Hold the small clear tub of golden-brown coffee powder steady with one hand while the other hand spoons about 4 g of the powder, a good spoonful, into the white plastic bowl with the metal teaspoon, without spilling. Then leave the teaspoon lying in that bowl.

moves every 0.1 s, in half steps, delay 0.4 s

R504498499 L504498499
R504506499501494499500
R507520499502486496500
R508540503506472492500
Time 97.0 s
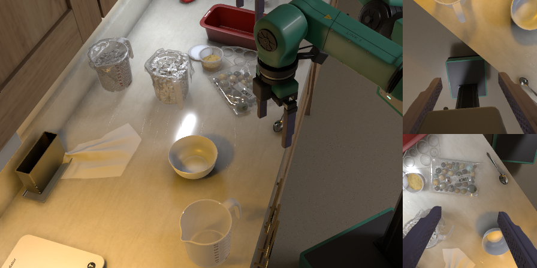C548 R516670501500600500544500410080e584624530 L523678414500600500457500590080e587632379

R509562510509454489500
R507574520512442487500
R504574529515438487500e475524511
R498570537516438488500e478520509
R495564542518438490500e481520509
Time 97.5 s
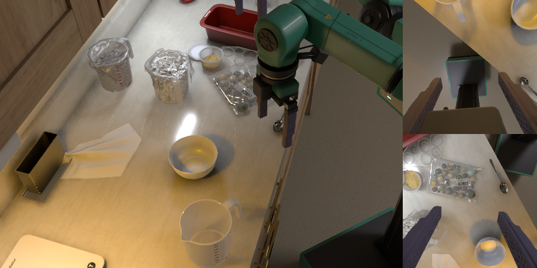C548 R517676502505600504558500418080e582626531 L523678414500600500457500590080e587632379

R489560547520438493500e488518508
R483556553520438496500e495512507
R478552557520438498500e502506506
R474548561520436501500e510500502
R469544559522436504500
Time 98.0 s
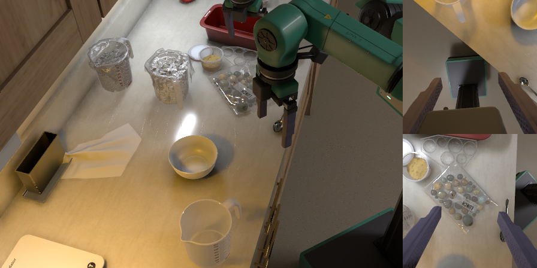C548 R516696511509597523593499464080e576633535 L523678414500600500457500590080e587631379

R468540558522436507500
R465536555519438510500
R463532552519438513500
R462530544518436514500
R462530539516436515500
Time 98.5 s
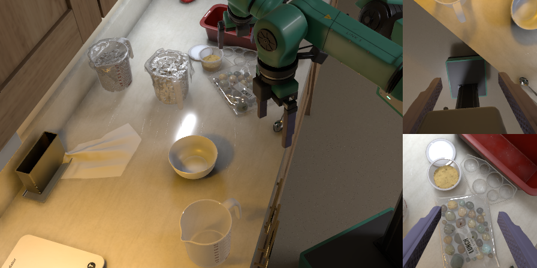C548 R509710526493591540598499518080e577635536 L523678414500600500457500590080e587632379

R464526529515442516500
R470520521510448515500
R478516511506460513500
R488508505504474510500
R496502501502486506500
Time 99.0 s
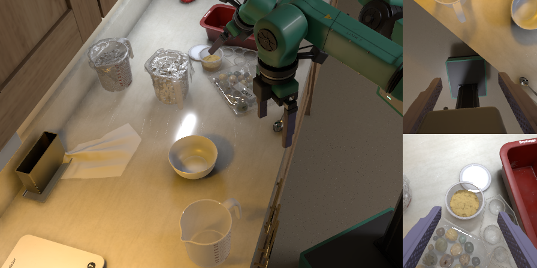C548 R498721540456580540567499574080e583632535 L523678414500600500457500590080e587632379

R500498500
hold
hold
hold
hold
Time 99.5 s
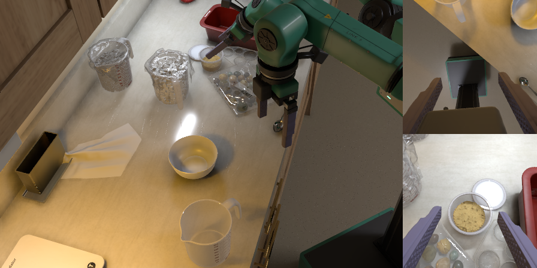C548 R493725542440575530544499590080e587635538 L523678414500600500457500590080e587632379

hold
R506496500
hold
R504496499
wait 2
R500508500
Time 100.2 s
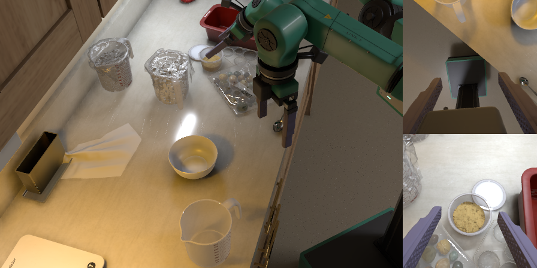C548 R493725542440574530544500590080e587635538 L523678414500600500457500590080e587632379

R500518500
R497530503
R493536504
R488536505
R484532506
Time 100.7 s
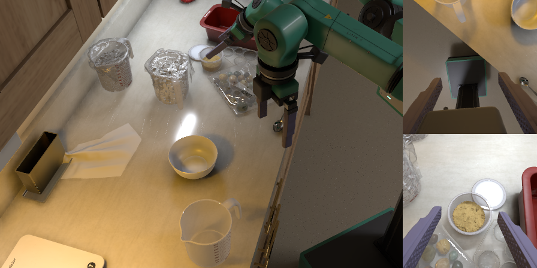C548 R493726542440574530544500590080e587636538 L523678414500600500457500590080e587632379

R487522506
R493512504
hold
hold
hold
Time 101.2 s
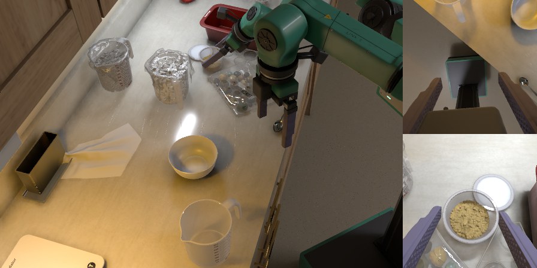C548 R490735544440575530544500590080e581643541 L523678414500600500457500590080e587632379

hold
R500498500499500501497
hold
hold
R504498499500498500497
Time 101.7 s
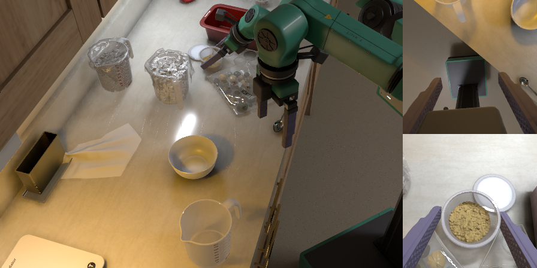C548 R489737544440574530544500590080e580645542 L523678414500600500457500590080e587632379

hold
R503496500501500501497
hold
R503498497500500500497
hold
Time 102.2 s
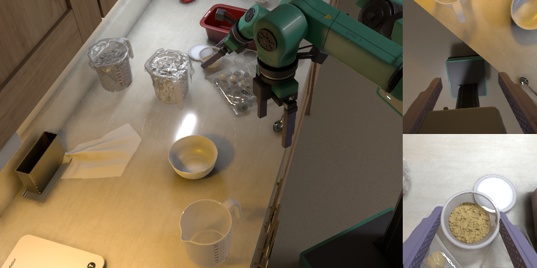C548 R489737544440574529544501590074e580645542 L523678414500600500457500590080e587632379

hold
hold
R503486500
R503472500
R503452495500498500500e517474493
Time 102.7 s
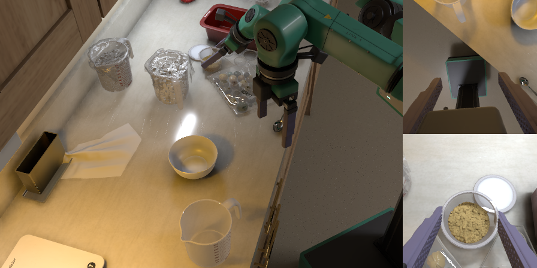C548 R489737544440574529544500590070e580645542 L523678414500600500457500590080e587632379

R505438485500494500500
R511444453500478500500
R518462420500460500500
R522480404499452501500
R523494399499448501500
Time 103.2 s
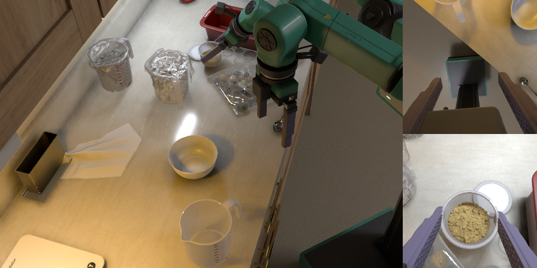C548 R489729544439574528543500590070e583642541 L522678414500600500457500590080e587632379

R523500399500448500500
R525500398500448500500
R526500397500448500500
R526498397500448500500
R528498398500448500500
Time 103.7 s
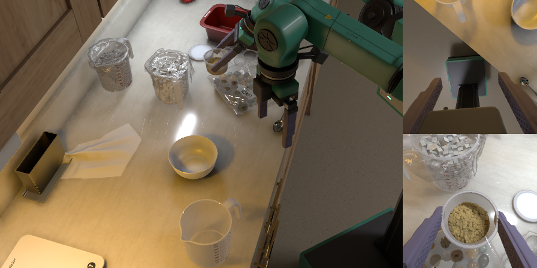C548 R493722521433574503504500600070e590635538 L523678414500600500457500590080e587632379

R530498398497448500500
R530498401497448500500
R530500401500448500500
R530502401500450500500
R529510405499452499500
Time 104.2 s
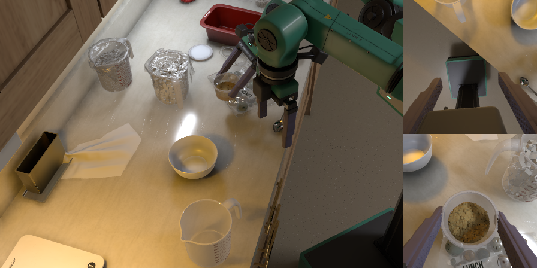C548 R500723493440574471457500590070e589634538 L523678414500600500457500590080e587632379

R523538432497464500500
R515564460499478501500
R508556482
R504532496
R506514500500500500500
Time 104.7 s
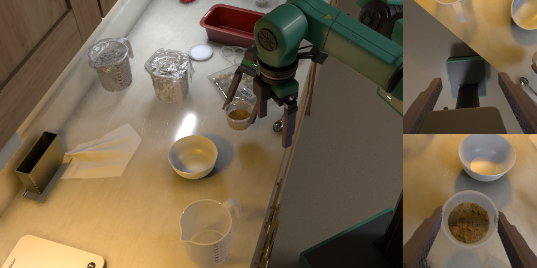C548 R507725467460575447421501561070e578635537 L523678414500600500457500590080e587632379

R503506500
hold
hold
hold
hold
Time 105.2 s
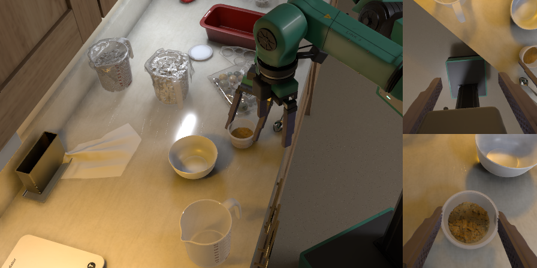C548 R508736464463574444417501556070e571647540 L523678415500600500457500590080e587632379

R504498499500500500510 L503510500498506504500
R504498499 L501522501497514508500
L501538510496524514500
R503496500 L499554520495534518500
R508492509 L498560534494540521500
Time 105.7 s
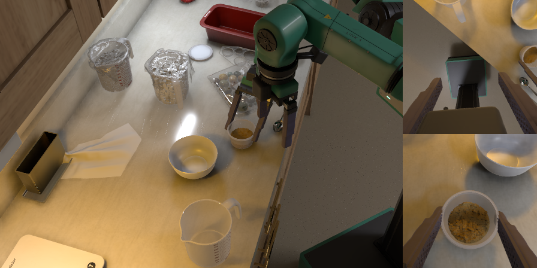C548 R508737464463574444417501556070e570647540 L522678414500600500457500590080e587632379

R517486519 L496558549496542522500e498508491
R530474534499500501500 L496554562499542523500e494508500
R544468547497498503500 L497554572501542523500e490512504
R558474548494492505500e589484510 L497552578503542524500
R571484541490488506500e593498506 L494550580504542526500
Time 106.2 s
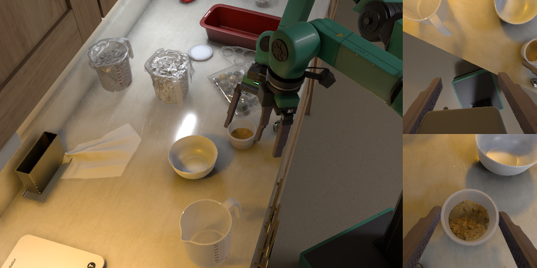C548 R509736465463574444417501556080e572647540 L521691420484599497485500599080e588634374

R577490533484486509500e599510503 L491550580507544523500
R579496532482486510500 L488550580509544522500
R577502533484486509500 L485550574510542523500
R571508538485486508500 L485550567513542523500
R555516545 L484546554514538519500
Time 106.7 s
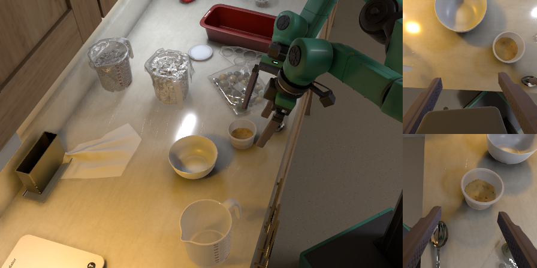C548 R524730477463569437414500551080e593643542 L519706441464593509525500597080e585637376

R538522546497496500500 L485540540512532516500
R525520534 L487528522508522512500
R513514521500498500500 L492518509505514506500
R506506510 L497508503
R505500503
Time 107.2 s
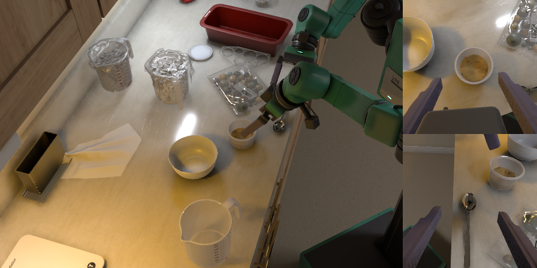C548 R541732488465558426410500543080e613646540 L515720460456583534560500580080e579648378

L501496499501500501500
hold
hold
hold
hold
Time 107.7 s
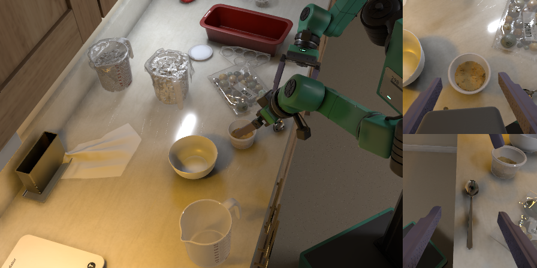C548 R543735492465557426409500542080e614647540 L514724462456580540567500574080e578653377

R501500499
L504496499
Le500492506
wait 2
R501498499
R501500499500500500460 L501502499
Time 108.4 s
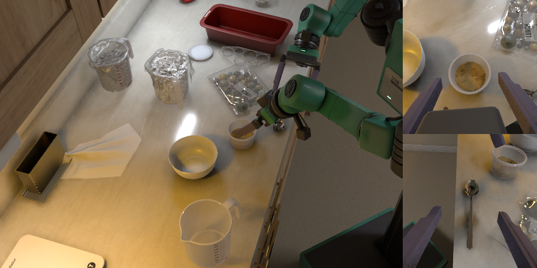C548 R543735492466557426409500542080e614647540 L514724462456580541567500574080e578653377

R503502500500500500460 L499508501
R504506504500500500460 L496516504
R505512509500498500460 L493524507
R506516510500498500479 L491528508
R505518509 L491528508
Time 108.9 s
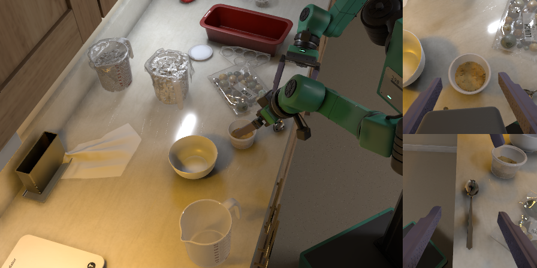C548 R543735492466557426409500542080e613647540 L514724462456580541567500574080e578652378

R504518507 L491526508499500501500
R504516502 L490524509
R503512500 L490520509
R503508500 L494514505
R503504500 L499506501
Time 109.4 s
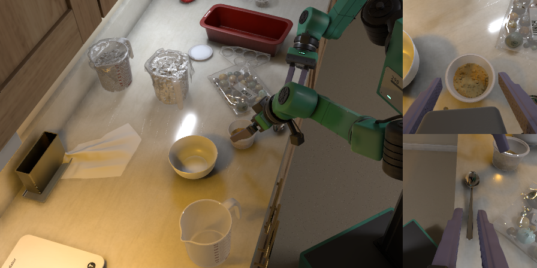C548 R544739494466557425409500541020e612649542 L511731464456580541567500574080e576657381

hold
hold
hold
hold
R503498500501500501480
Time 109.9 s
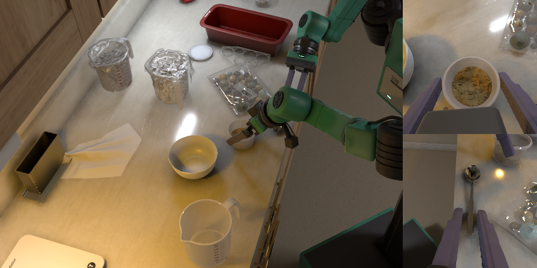C548 R544742495466557425409500541020e611652543 L508736466455580540567500574080e575661384

L503498500
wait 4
L503498500500500500497
L503496500
hold
L501498499503500500497
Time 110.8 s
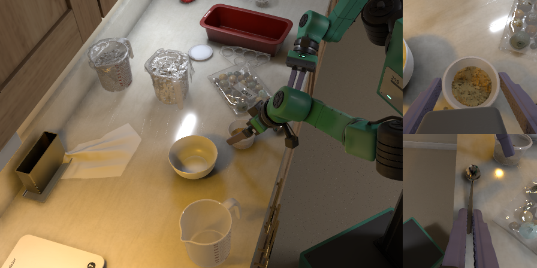C548 R544742495466558426409500541007e612652543 L508736466455580540567500574080e575661384

hold
L501498499500500500497
hold
L503498500500500500497
hold
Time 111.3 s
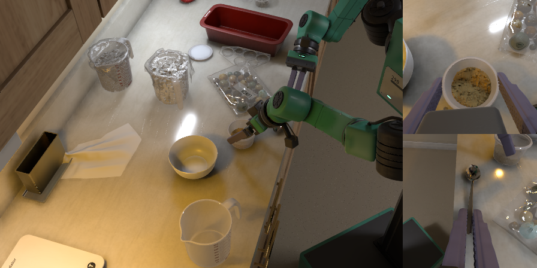C548 R544742495466558426409500541007e612652543 L508736466456580541567499574074e575661384

hold
L503498497500500500496
L503498497500500500509
hold
R501486504504498499500 L503498500499500501497
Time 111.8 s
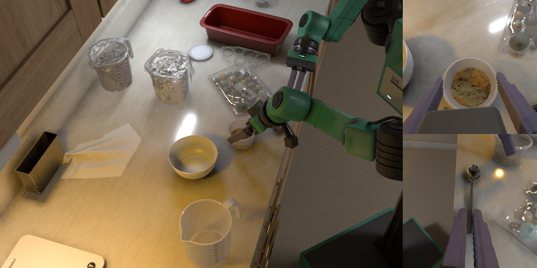C548 R544742495466558426409500541007e612652543 L508736467456580541567499574070e575661384

R498470515510496496500 L503498500499500501509
R494448529517492493500
R489430539525490489500
R483438529525490492500e478428469
R475454511519490494500e495480491
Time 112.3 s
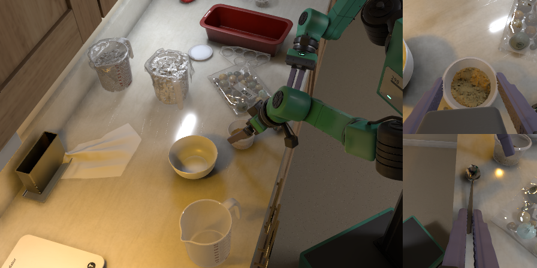C548 R544741495467559426409499541007e611650542 L508736466456580541567500574070e575661384

R476458506516490497500e530548516
R474458513519490497500e523552520
R454454508526486493500e461506513
R430450493532480491500
R416452478534476494500
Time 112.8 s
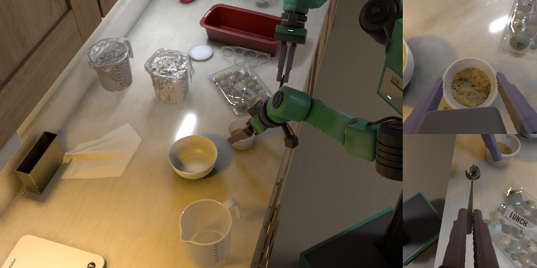C548 R538726502479576438405500531007e609635536 L508736466456580541567500574071e575661385

R417456469534476496500
R430462463533476498500
R446472454531474499500
R465486445527474500500
R482498444521478503500
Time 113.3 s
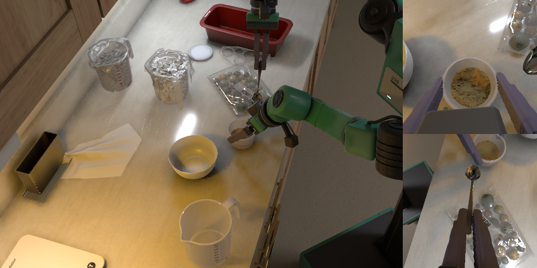C548 R521713502494591460401500514007e596637539 L508736467456580540567500574071e575661385

R493502456514484504500
R499500472508490503500
R502498487504494502500
hold
hold
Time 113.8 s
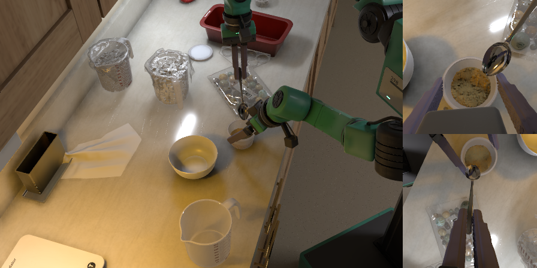C548 R510710489502599485400501492007e572634533 L508736466456580540567500574071e575661384

hold
R502506496
R502516493500502500500 L503498497
R502526490
R502532490e483502493
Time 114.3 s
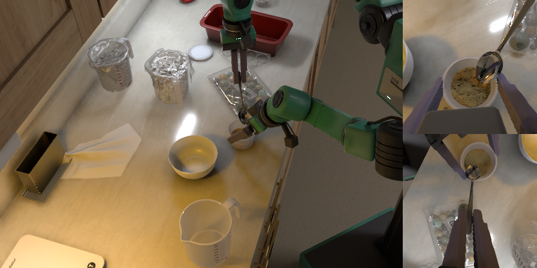C548 R509710487502599488401500488007e568633531 L508736467456580540567500574071e575661385

R504532489501500501500e482502492
R504528489
R504524489499500501500
R505522488494500500500
R505520490489500499500
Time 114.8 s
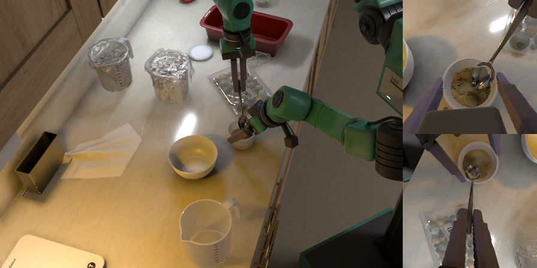C548 R509717485502599488401501489007e566634530 L508735466456580540567500574071e575661384

R505516493480500499500
R503512497476500497500
R503508503473500497500
R502506509473500497500
R502504509475500498500
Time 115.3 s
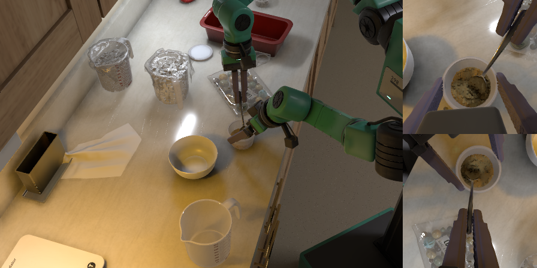C548 R510724482502598482401500489007e563637531 L508736466456580540567500574071e575661384

R502504509475500498500
R502504509473500497500
R501502510473500497500
R501502513473500497500
R502502511473500497500
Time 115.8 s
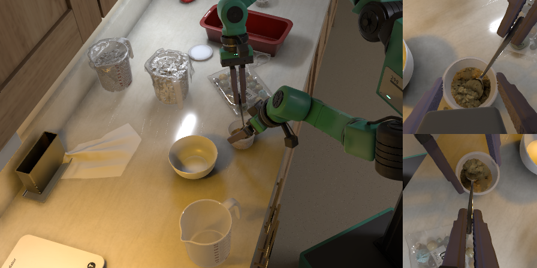C548 R509726483505591458401500489007e568646538 L508736466456580540567500574071e575661384

R502500511473500497500
R502498509473500497500
R502496506473500497500
R501498504476500497500
R503498503476500497500
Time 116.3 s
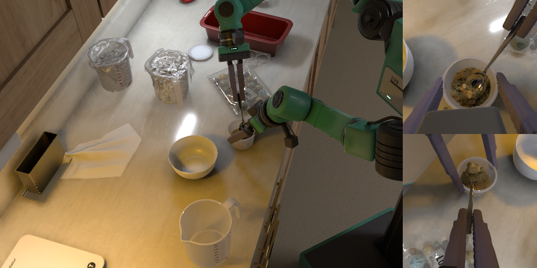C548 R509727487508576436401500489007e570652541 L508736466456580540567500574071e575661384

R503498503473500497500
R503498503476500497500
R504498502483500499500
R504498499489500499500
hold
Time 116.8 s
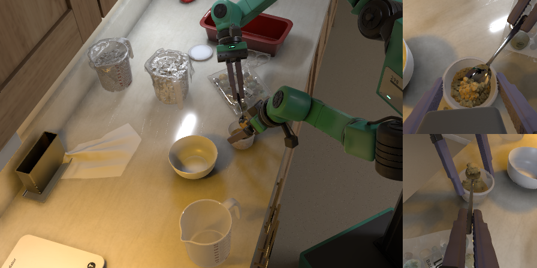C548 R509727488510558419401500488007e568658542 L508736466456580540567500574071e575661384

hold
R503498500
hold
hold
R506498500500502500500
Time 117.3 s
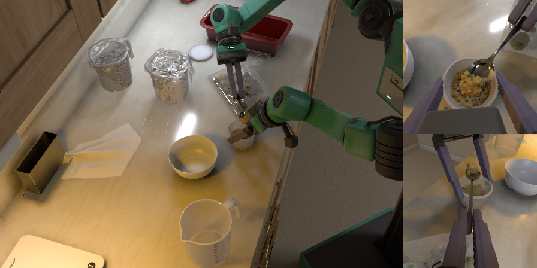C548 R509727489510547412401500488007e567662541 L508736466456580540567500574071e575661384

R507496502500504500500
R509492508500508500500
R513488515500514500500
R517486519500520500500
R520482522500526500500
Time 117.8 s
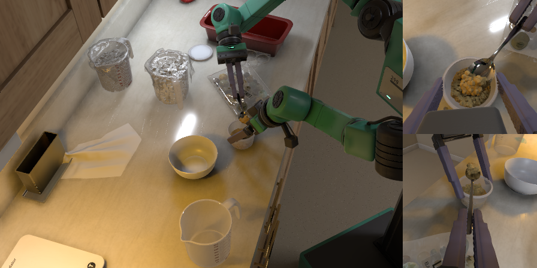C548 R509727489510547412401501489007e567662541 L508736466456580540567500574071e575661384

R507482507500528500500
R487482485500528500500
R464488457500526500500
R443494433500522500500
R433496421501520499500
